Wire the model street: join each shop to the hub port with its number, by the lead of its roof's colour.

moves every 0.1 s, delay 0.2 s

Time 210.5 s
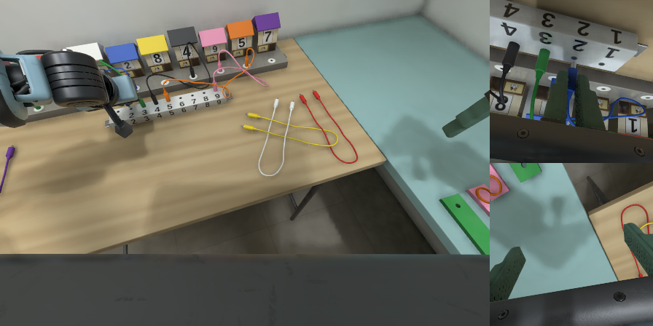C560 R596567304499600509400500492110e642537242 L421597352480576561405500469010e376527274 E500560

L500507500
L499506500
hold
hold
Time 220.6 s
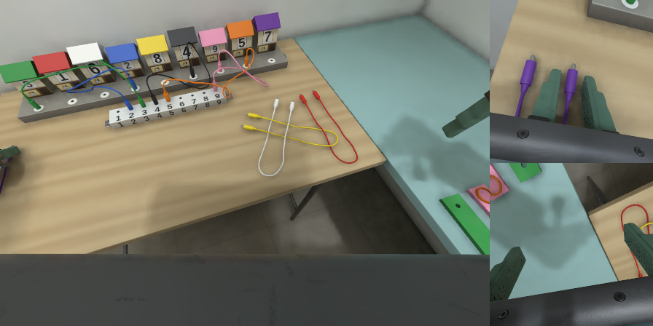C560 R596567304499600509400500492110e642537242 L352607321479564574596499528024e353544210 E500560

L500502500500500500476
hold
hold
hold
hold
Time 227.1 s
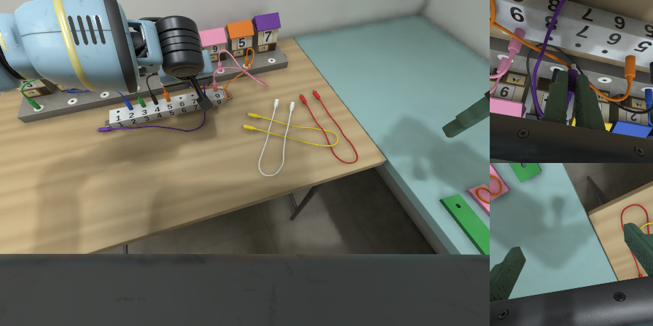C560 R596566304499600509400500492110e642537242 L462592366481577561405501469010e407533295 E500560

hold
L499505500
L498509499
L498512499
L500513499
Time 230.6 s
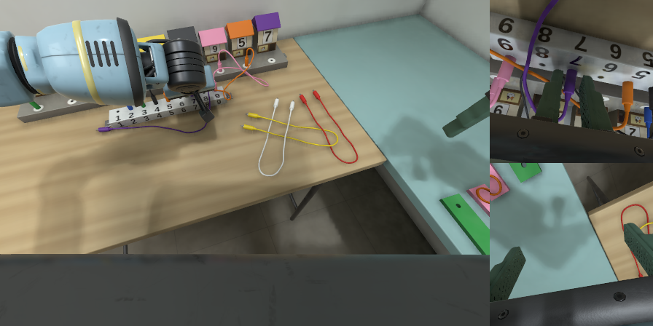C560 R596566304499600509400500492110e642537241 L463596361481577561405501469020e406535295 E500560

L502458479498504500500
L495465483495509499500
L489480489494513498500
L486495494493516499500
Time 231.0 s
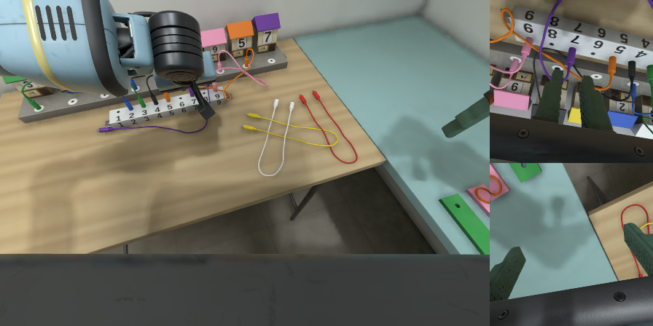C560 R596567304499600509400500492110e642537242 L465581352484578560404500474020e400526292 E500560

Re500500500 L484502496492517499500e474499484
L483502496492517499500
L483502496492517500500
L483503496492517501500
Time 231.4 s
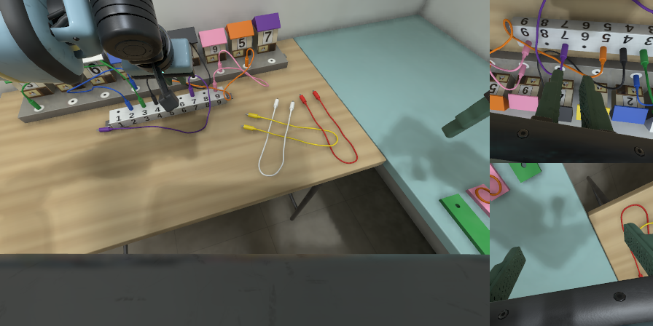C560 R596567304499600509400500492110e642537241 L458578349499585553400500497020e389525285 E500560

L482503496492517501500
L482503495493517501500
L482503495493517502500
L482502495493517503500
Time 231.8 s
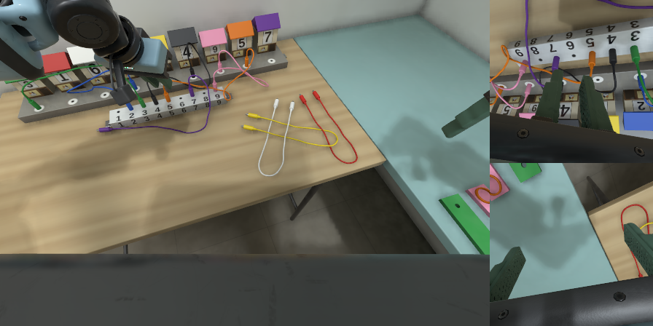C560 R596567304499600509400500492110e642537241 L451579347510590542403500523020e381527279 E500560

L482502495493517503500
L481502495493517503500
L481503495493517504500e496498496
L480503495493517504500
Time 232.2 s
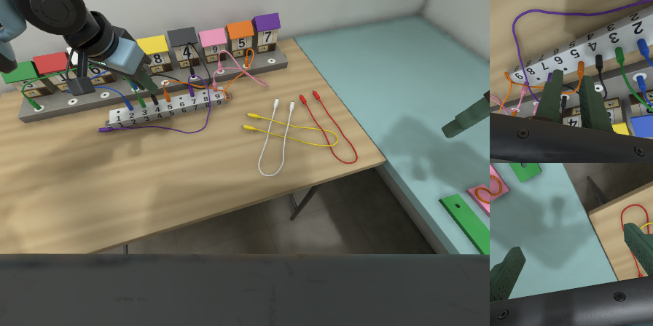C560 R596567304499600509400500492110e642537242 L443580345516594529412500547020e378528276 E500560

L480502495494517505500
L480503495494517505500
L481503496495517506500
L480505496495517506500
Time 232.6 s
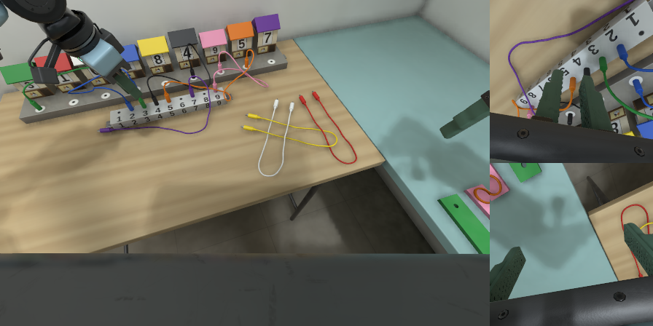C560 R596568304499600509400500492110e642538242 L434582343515598515427500568020e377529275 E500560

L480505495495517506500
L479504496496517506500
L479504496497517507500
L479504496497517507500
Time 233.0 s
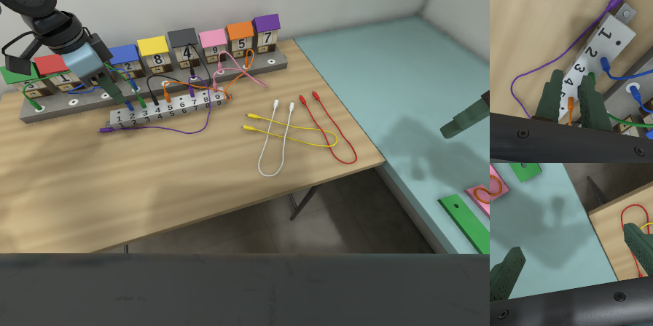C560 R596567304499600509400500492110e642538241 L425584341509599505447501585020e376529275 E500560

L479504496497517507500e499496499
L479505497497517507500
L480509498498517508500
L481515498499516508500
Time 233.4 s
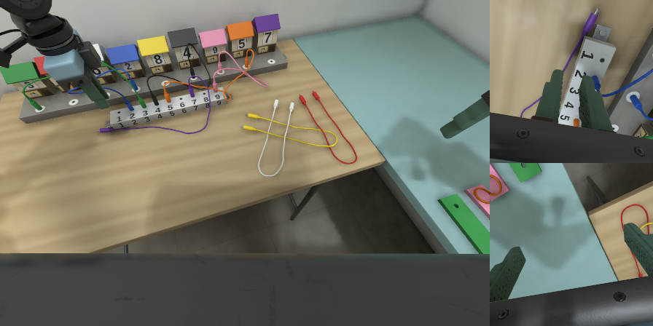C560 R596567304499600509400500492110e642538242 L416586339499600499470500595020e376529274 E500560

L484520498499514506500
L488522499499512505500
L494515500500507503500
hold
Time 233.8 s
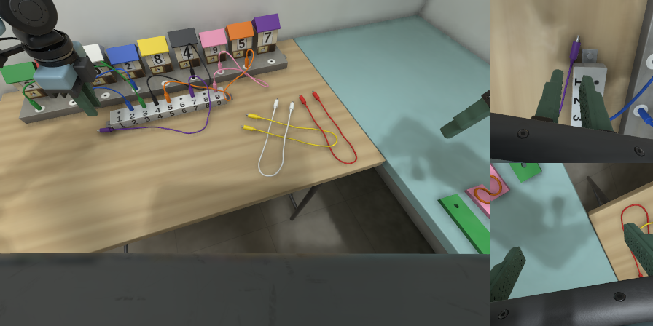C560 R596567304499600509400500492110e642538242 L408593338488599499493500600020e375531274 E500560

hold
hold
L500500500
L500502500500499500504
L498509500500498500500
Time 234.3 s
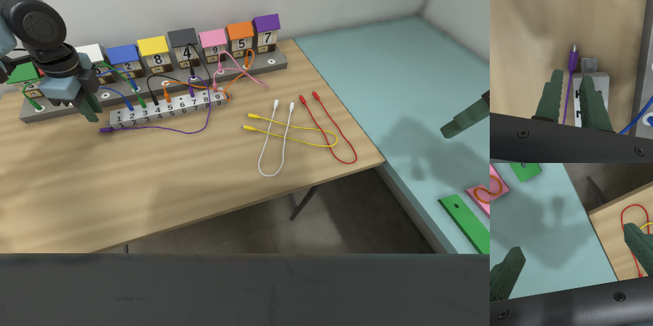C560 R596567304499600509400500492110e642538242 L408595338486599499497500600020e375532274 E500560

L496516500500496500500
L495521500500495500500
L495523501500495500500e501507502
L496521500500497501500e502505503
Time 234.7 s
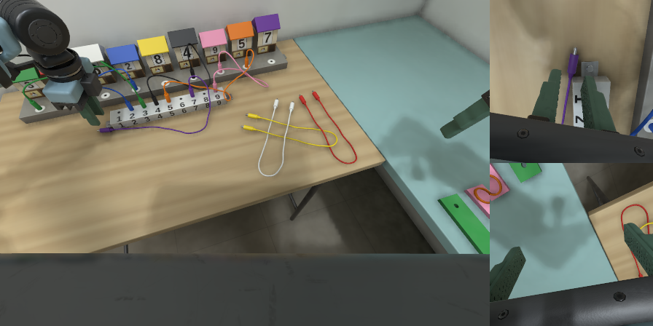C560 R596567304499600509400500492110e642538242 L406600338487599499492500600024e375535274 E500560

L497517500500498501500
L497513500
L498510500
L498507499
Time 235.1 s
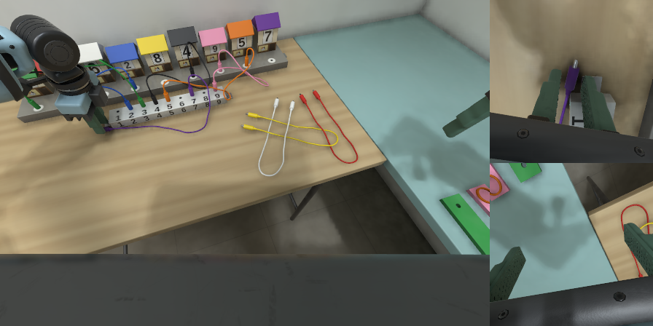C560 R596566304499600509400500492110e642537242 L405608338486599498488500599023e375536275 E500560

hold
hold
hold
L498495499498500500494
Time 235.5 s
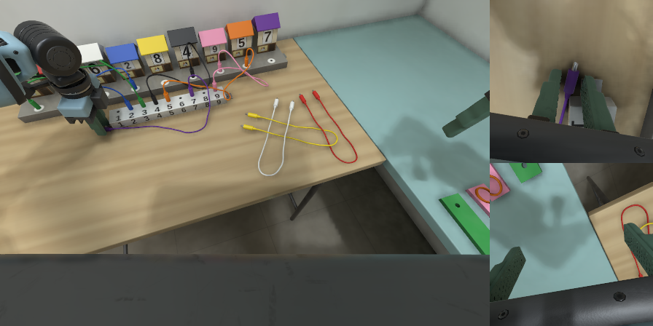C560 R596567304499600509400500492110e642537242 L405608339486599499488499599024e375536274 E500560

L496485499
L491485500
L487495498
L488505498
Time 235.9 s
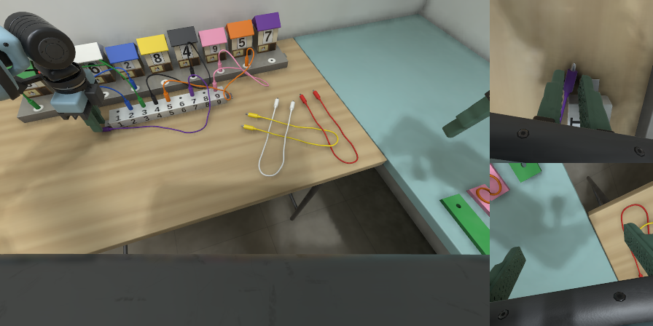C560 R596566304499600509400500492110e642537242 L403604338486599498488501599018e374535273 E500560

L493509499
L497507500
hold
hold
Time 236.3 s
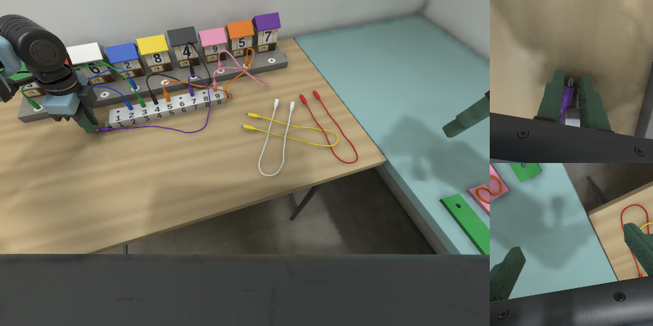C560 R596566304499600509400500492110e642537242 L399606338486599497488501599018e373536272 E500560

hold
L500501500
L500503500
L500505500500499499500
L500505500
L500505500500500500500
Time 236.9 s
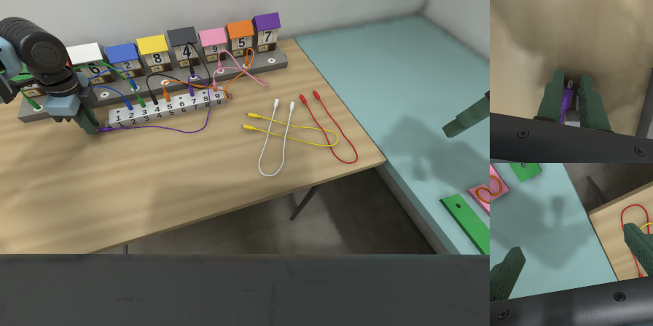C560 R596566304499600509400500492110e642537242 L399607338486599497488501599018e373536272 E500560

L500505500
L500505499
L500505499
L500500500
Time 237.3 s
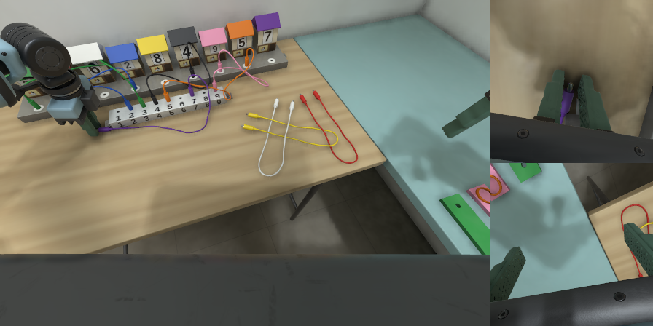C560 R596566304499600509400500492110e642537242 L399609338487599498488501599018e373537272 E500560

hold
hold
hold
hold
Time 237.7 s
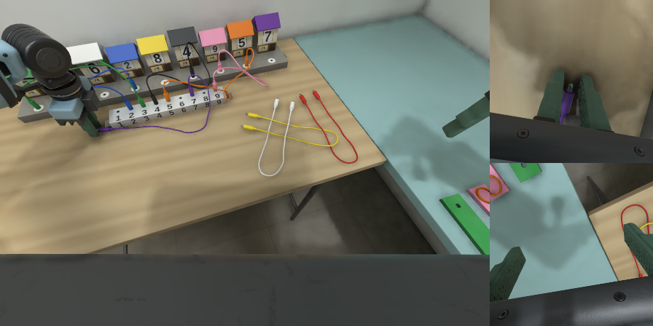C560 R596566304499600509400500492110e642537242 L399609338487599498488501599018e373537272 E500560

hold
L500500500500500500483
hold
hold
hold
